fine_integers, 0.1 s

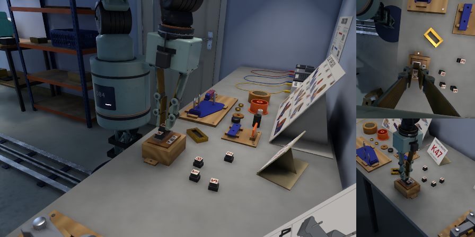R 389 480 928, 0 -11 -99, 1 99 -11, 17. Camera 934 782 1217, -82 -39 -41, -45 89 4
38901,48008,92791,-109,-31354,1656,1668

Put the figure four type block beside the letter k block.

38902,48007,92291,-104,-31379,1617,0
